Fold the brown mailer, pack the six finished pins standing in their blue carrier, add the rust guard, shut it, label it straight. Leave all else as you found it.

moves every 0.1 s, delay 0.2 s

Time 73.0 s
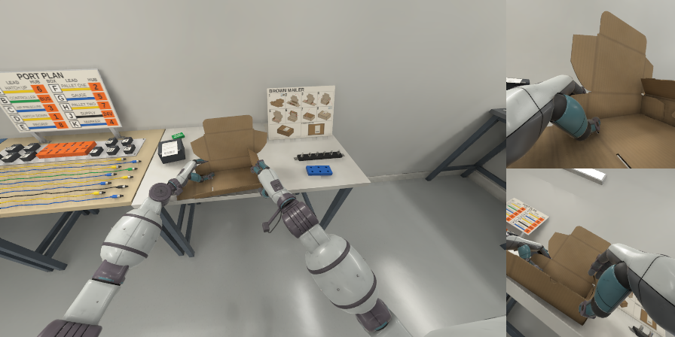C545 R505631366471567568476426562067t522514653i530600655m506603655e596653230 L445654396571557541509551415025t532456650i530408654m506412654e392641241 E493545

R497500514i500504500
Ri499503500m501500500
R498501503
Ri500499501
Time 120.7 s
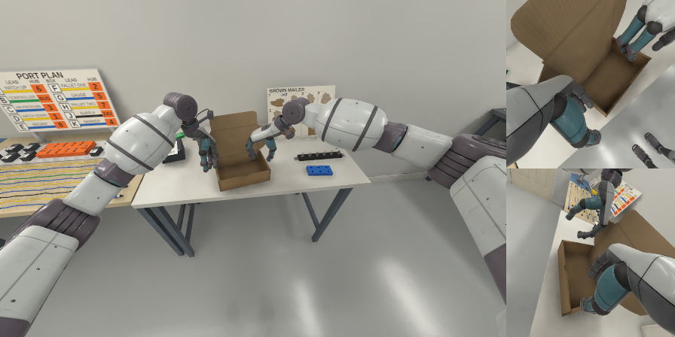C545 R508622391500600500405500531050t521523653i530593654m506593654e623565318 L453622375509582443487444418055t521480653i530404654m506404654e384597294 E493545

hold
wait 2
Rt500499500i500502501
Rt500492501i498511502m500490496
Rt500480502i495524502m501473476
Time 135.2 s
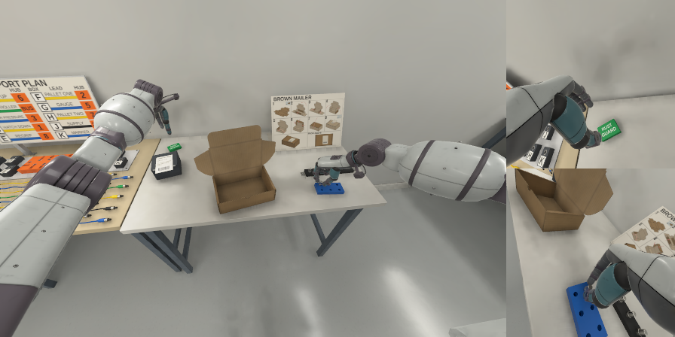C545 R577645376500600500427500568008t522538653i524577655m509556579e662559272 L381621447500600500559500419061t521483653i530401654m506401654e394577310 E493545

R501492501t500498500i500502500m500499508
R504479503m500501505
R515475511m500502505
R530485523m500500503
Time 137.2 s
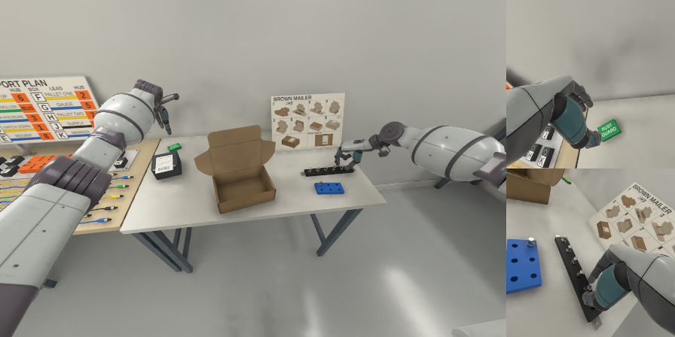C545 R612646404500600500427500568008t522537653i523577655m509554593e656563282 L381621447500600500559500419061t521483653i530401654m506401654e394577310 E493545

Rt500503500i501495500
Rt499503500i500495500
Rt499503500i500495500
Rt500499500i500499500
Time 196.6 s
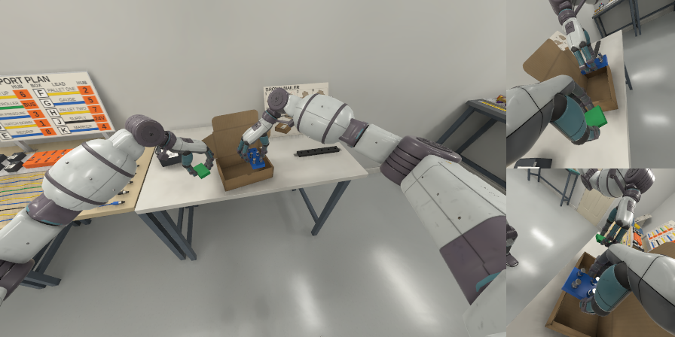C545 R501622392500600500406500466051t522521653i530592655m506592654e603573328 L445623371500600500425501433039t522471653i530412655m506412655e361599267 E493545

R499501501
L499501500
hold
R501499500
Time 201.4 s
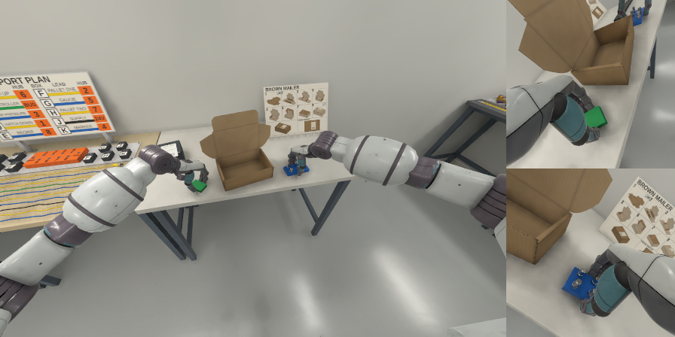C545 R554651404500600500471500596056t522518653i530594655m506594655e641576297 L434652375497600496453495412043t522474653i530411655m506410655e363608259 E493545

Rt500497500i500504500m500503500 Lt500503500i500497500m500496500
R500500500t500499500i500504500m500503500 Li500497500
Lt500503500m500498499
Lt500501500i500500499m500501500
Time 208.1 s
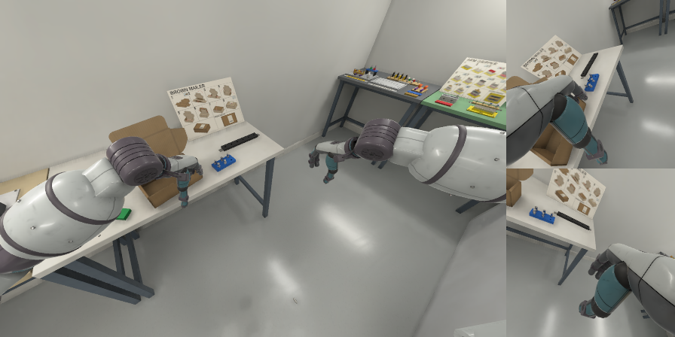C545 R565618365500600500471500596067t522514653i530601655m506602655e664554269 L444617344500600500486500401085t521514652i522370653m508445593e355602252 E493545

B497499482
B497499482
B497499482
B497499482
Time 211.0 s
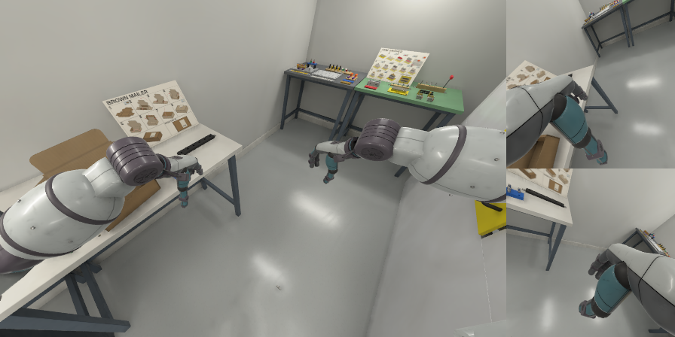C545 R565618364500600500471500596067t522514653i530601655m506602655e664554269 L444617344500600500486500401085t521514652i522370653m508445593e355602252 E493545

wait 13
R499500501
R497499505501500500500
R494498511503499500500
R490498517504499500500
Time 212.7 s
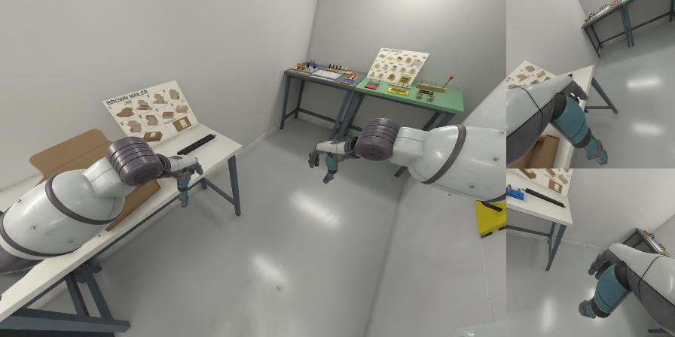C545 R565617365500600501471499596067t522514653i530601655m506602655e664555269 L444617344500600500486500401085t521514652i522370653m508445593e355602252 E493545

R486497522506499501500e491514515
R482496528507499501500e489519518
R479495532509498501500e485523521
R475494535510498501500e482524524
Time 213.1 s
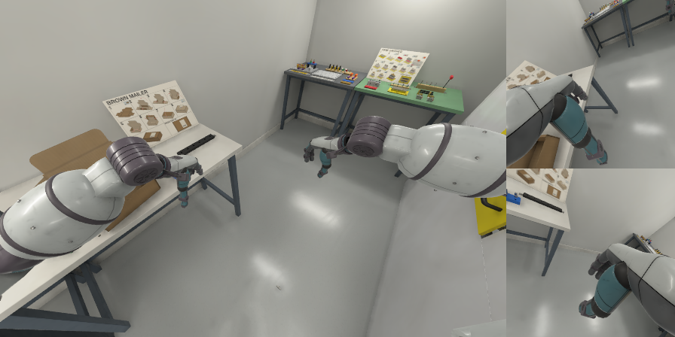C545 R559616374499600508469492595067t522514653i530601655m506602655e661560275 L444617344500600500486500401085t521514652i522370653m508445593e355602252 E493545

R473494537511499502500e479529524
R471494539511500503500e477532524
R471494539511501504500e475535522
R472494539511501504500e472537521
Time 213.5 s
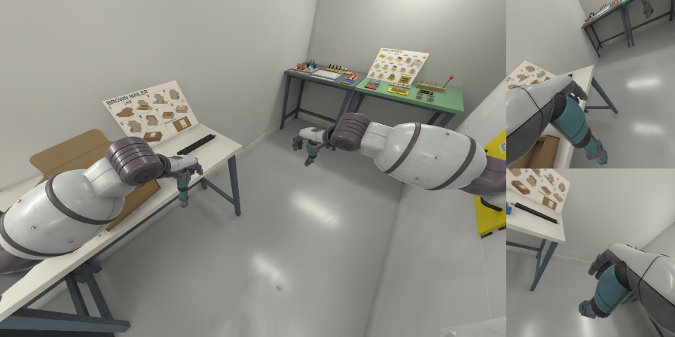C545 R548614390496598521468479592067t522514653i530601655m506602655e652571285 L444617344500600500486500401085t521514652i522370653m508445593e355602252 E493545

R473495538511502504500e471539518
R475496535511503504500e469539515
R478498533510504505500e469539512
R481499530509504505500e469538509
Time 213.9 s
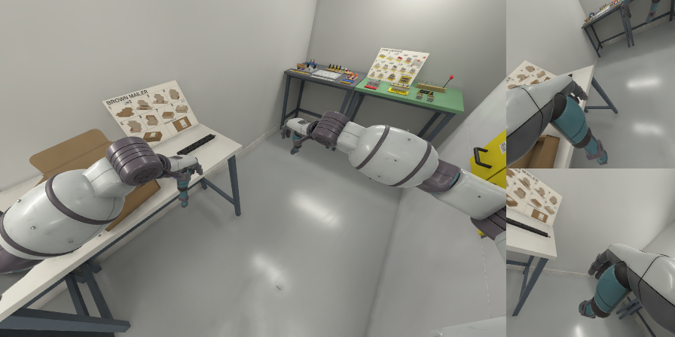C545 R537611406491593535472464589067t522514653i530601655m506602655e640586293 L444618344500600500486500401085t521514652i522370653m508445593e355602252 E493545

R484503526507504504500e470537507
R488503523507504504500e471533504
R491505520506505503500e474530502
R493505517505505503500e476526500
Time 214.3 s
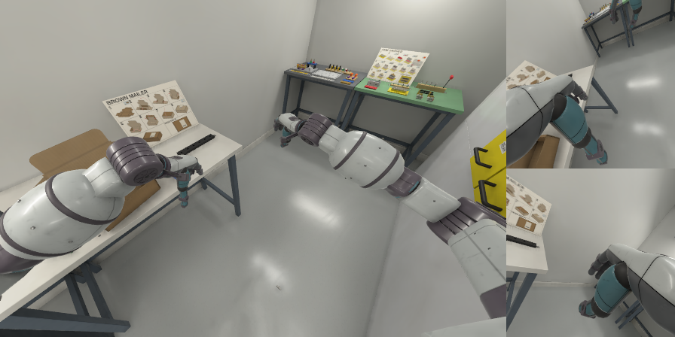C545 R531611416488590543479456587067t522514653i530601655m506602655e631597296 L444617344500600500486500401085t521514652i522370653m508445593e355602252 E493545

R495506513503504502500e480522500
R497504509503503502500e485516499
R498504506e490512499
R498501503
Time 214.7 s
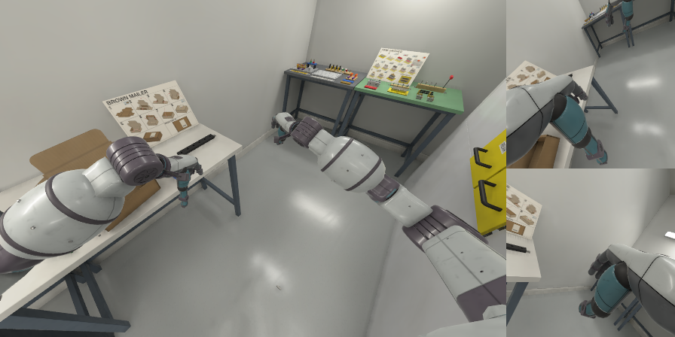C545 R528613423487587548486450586067t522514653i530601655m506602655e620609297 L444618344500600500486500401085t521514652i522370653m508445593e355602252 E493545

hold
hold
hold
hold
R500501501
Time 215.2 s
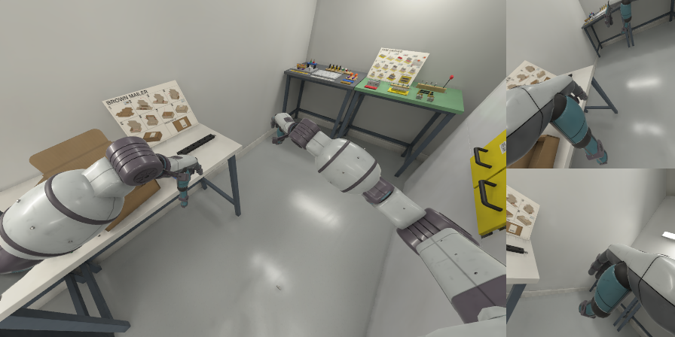C545 R527613424486586549487449585067t522514653i530601655m506602655e619610296 L444617344500600500486500401085t521514652i522370653m508445593e355602252 E493545

hold
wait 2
Re496504498
Re488515495
Re480524492
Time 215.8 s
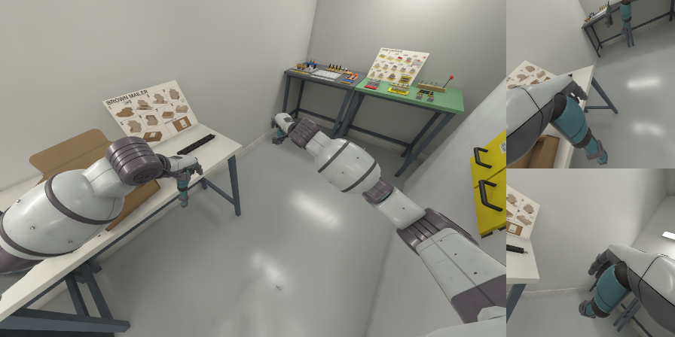C545 R527614424486586549487449585067t522514653i530601655m506602655e618611296 L444617344500600500486500401085t521514652i522370653m508445593e355602252 E493545

R499501500500501500500e475529491
Re472529491
Re469529490
Re467528490
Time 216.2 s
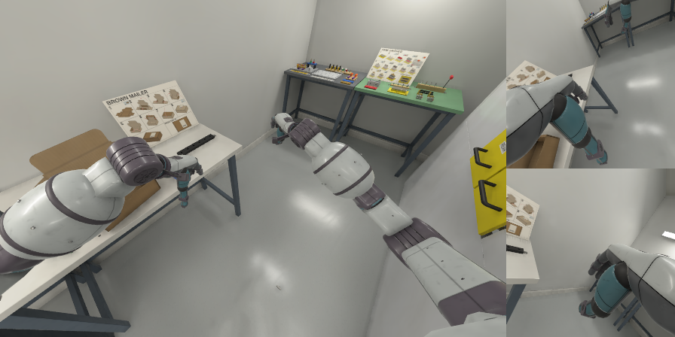C545 R527614424486586549487449585067t522514653i530601655m506602655e609621293 L444617344500600500486500401085t521514652i522370653m508445593e355602252 E493545

Re466526491
Re464525491
R500500501e462523491
Re460521491
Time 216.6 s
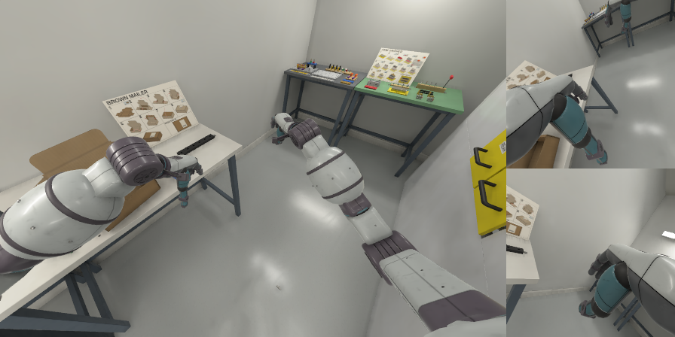C545 R527614424486586549487449585067t522514653i530601655m506602655e599629290 L444617344500600500486500401085t521514652i522370653m508445593e355602252 E493545

Re459519492
Re457518492
Re456515493
Re455513493
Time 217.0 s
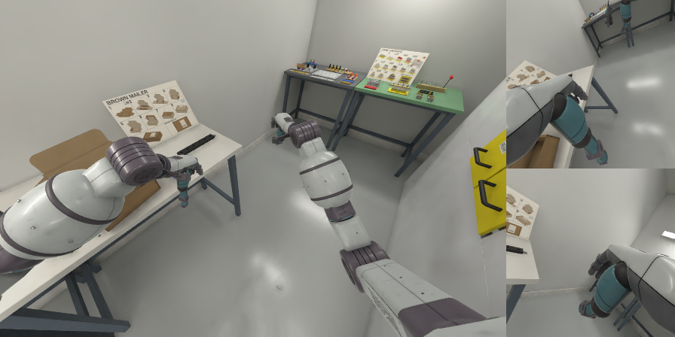C545 R528614424486586549487449585067t522514653i530601655m506602655e579640286 L444618344500600500486500401085t521514652i522370653m508445593e355602252 E493545

R500500500e454510494
Re456508495
Re471504497
hold
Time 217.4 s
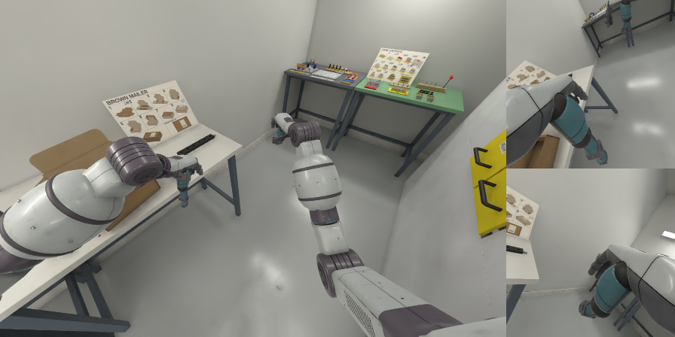C545 R528614424486586549487449585067t522514653i530601655m506602655e561644283 L444617344500600500486500401085t521514652i522370653m508445593e355602252 E493545

hold
hold
hold
hold
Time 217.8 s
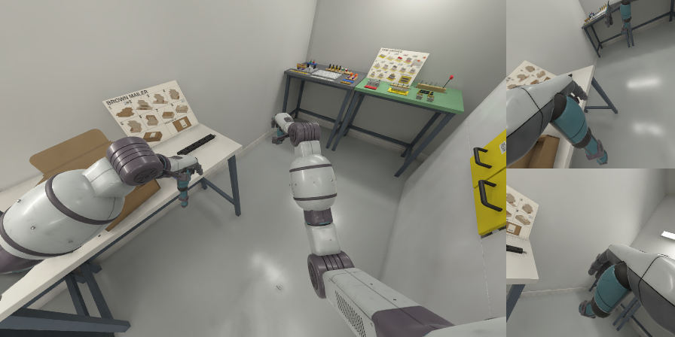C545 R527614424486586549487449585067t522514653i530601655m506602655e558644283 L444617344500600500486500401085t521514652i522370653m508445593e355602252 E493545

B500501496
B499503487
B498505474
B497508463
B496510452
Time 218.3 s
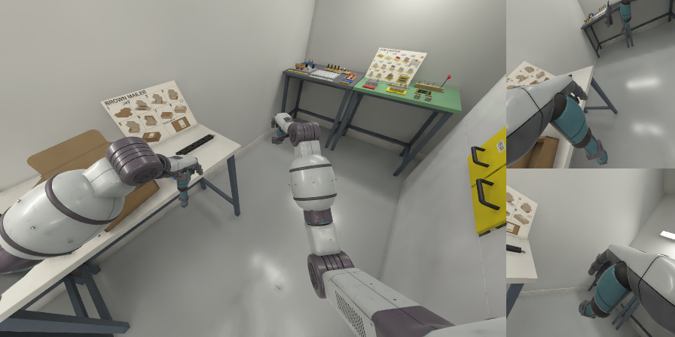C545 R527614424487586549487449585067t522514653i530601655m506602655e559644282 L444617344500600500486500401085t521514652i522370653m508445593e355602253 E493545

B496512443
B495514434
B495516428
B495517422
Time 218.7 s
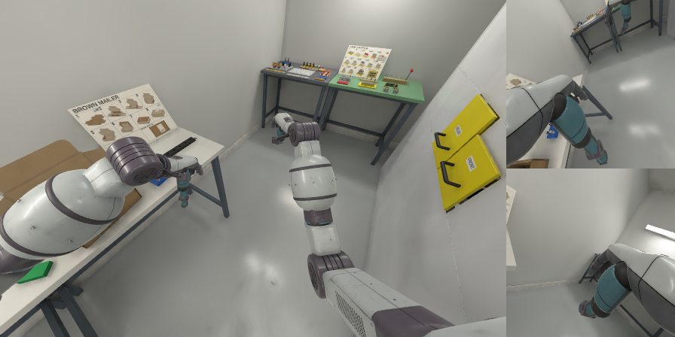C545 R528614424487586549487449585067t522514653i530601655m506602655e559644281 L444617344500600500486500401085t521514652i522370653m508445593e356602255 E493545

B495517419
B494517416
B494517416
B495517418
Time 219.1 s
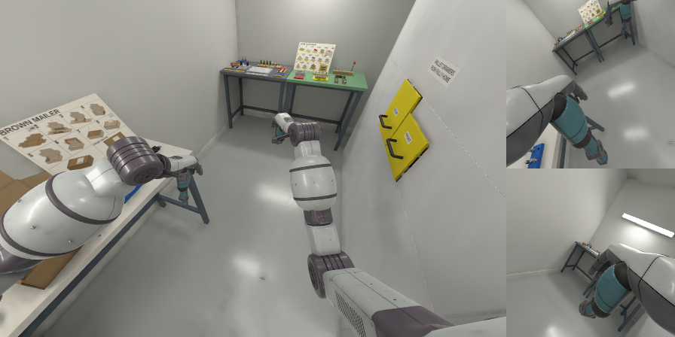C545 R528614424486586549487449585067t522514653i530601655m506602655e560644281 L444618344500600500486500401085t521514652i522370653m508445593e356602256 E493545

B495517422
B495516427
B495514434
B496512442
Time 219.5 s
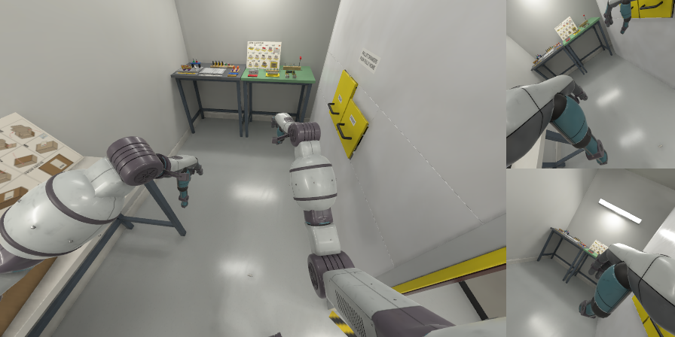C545 R527614424486586549487449585067t522514653i530601655m506602655e558644283 L444617344500600500486500401085t521514652i522370653m508445593e355602252 E493545

B497510451
B497508461
B498506472
B499504484
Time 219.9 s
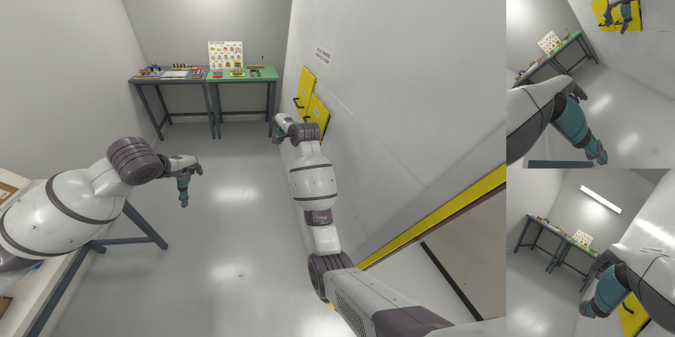C545 R527614424486586549487449585067t522514653i530601655m506602655e558644283 L444617344500600500486500401085t521514652i522370653m508445593e355602252 E493545

hold
hold
hold
hold
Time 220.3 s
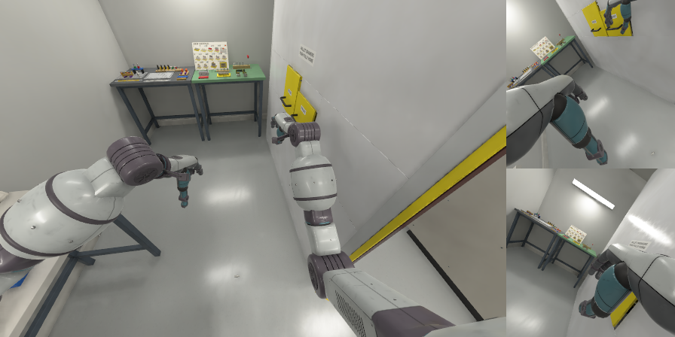C545 R528614424486586549487449585067t522514653i530601655m506602655e558644283 L444617344500600500486500401085t521514652i522370653m508445593e355602252 E493545

hold
hold
L509518509500498496500t500494501i500501500
L518537518500497492500t500490501i500504501
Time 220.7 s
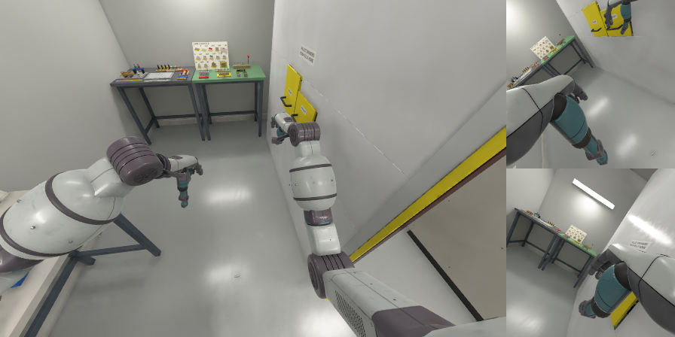C545 R527614424487586549487449585067t522514653i530601655m506602655e558644283 L444617344500600500486500401085t521514652i522370653m508445593e355602252 E493545

L524548522499496490500t500488501i500507502
L524547523500495490500t500489500i500509501
L524547522500495490500t500490500i500511501
L522549519500496490500t500490500i500510500
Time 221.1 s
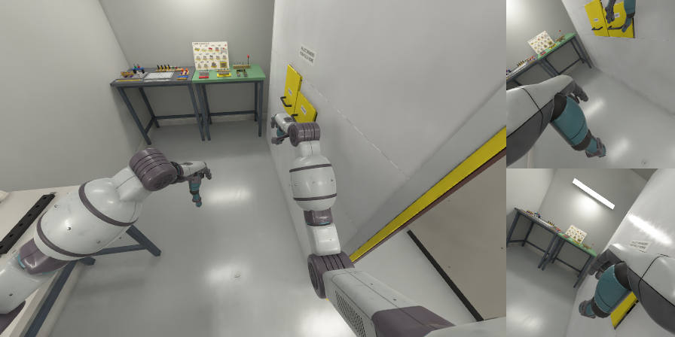C545 R527614424487586549487449585067t522514653i530601655m506602655e558644283 L453634352512599499491500400068t522500653i522378655m508445593e363613251 E493545

L519551515500495489500t500490500i500510500e519526488
L516554511501495489500t500489500i500510500e517525482
L512556505501494488500t500489500i500510500e515525475
L508557498500494487500t500489500i500510500e513524470
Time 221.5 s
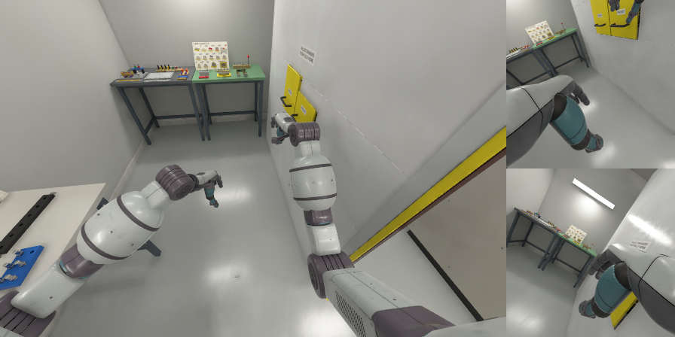C545 R527614424487586549487449585067t522514653i530601655m506602655e558644283 L462654359526596499498500400048t522487653i522392655m508445593e372624248 E493545

L504558491500494487500t500491500i500511500e510521465
L500557487501494487500t500492500i500511500e507518462
L497556482501494488500t500492500i501511500
L495556478500494488500t500501500i500503500
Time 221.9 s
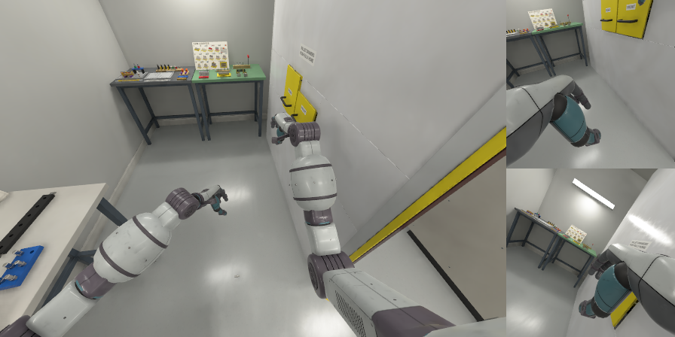C545 R527614424487586549487449585067t522514653i530601655m506602655e558644283 L464677357543590502505499400029t522475653i522406655m508445593e376632236 E493545

L494555477500494488500t500496499i500507499m500500499
L493555478500495488500t500501500i500502500m500500501
L493555478500495488500t500497500i500504500m500500501
L493554478500494488500t500497500m500500501
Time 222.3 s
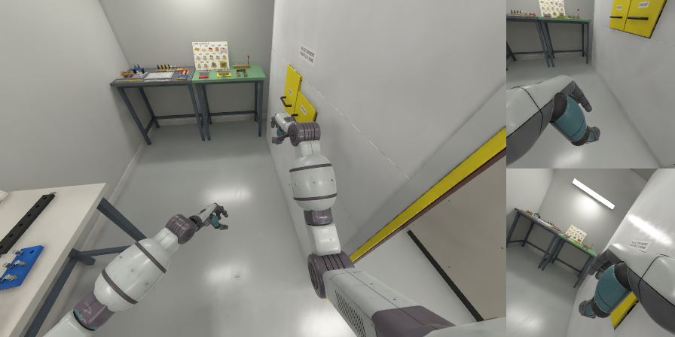C545 R528614424486586549487449585067t522514653i530601655m506602655e558644283 L463699348557582505512497401022t522472653i522413654m508446592e378636221 E493545

L494554477499494489500t500497500i500504500
L495554478499495489500t501488498i502513497m500500497
L495554478500495488500t500499500i500501500m500500499
L493551480500495489500m500500501
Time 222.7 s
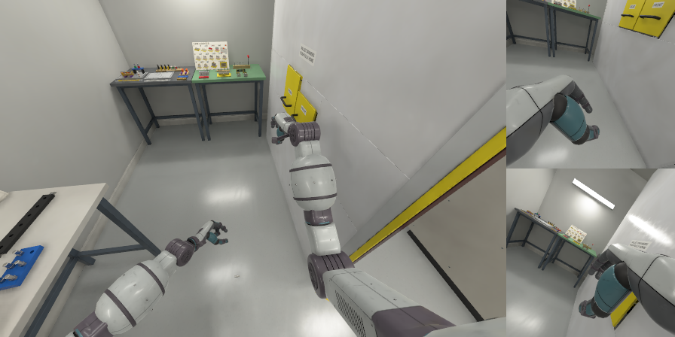C545 R527614424487586549487449585067t522514653i530601655m506602655e558644283 L461720339569572509518494402014t522467653i523419654m508446592e379638215 E493545

L494533487500496494500
L496512496m500500501
Li500499500
hold
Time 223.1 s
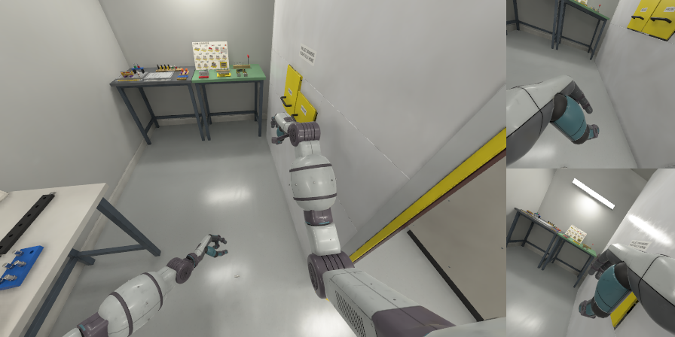C545 R528614424487586549487449585067t522514653i530601655m506602655e558644283 L460734333576564513523492403016t522468653i523417655m508446593e377635220 E493545

hold
L500501500
hold
hold
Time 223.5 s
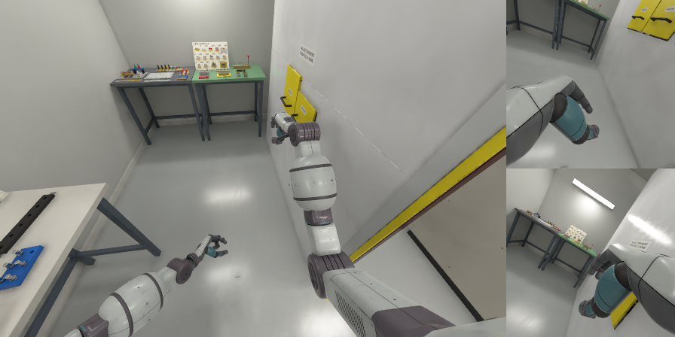C545 R528614424487586549487449585067t522514653i530601655m506602655e558644283 L460734334576564513523492403017t522468653i523416655m508446593e377635221 E493545

hold
Le502501498
Le504504495
Le507506491
Le511509487
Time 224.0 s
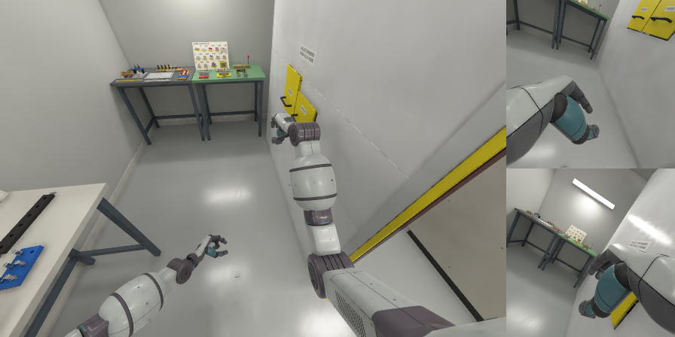C545 R528614424487586549487449585067t522514653i530601655m506602655e558644283 L460734334576564513523492403017t522468653i523416655m508446593e377636220 E493545

L500499501e516512483
Le521516479
L501500500e527518476
Le531519475
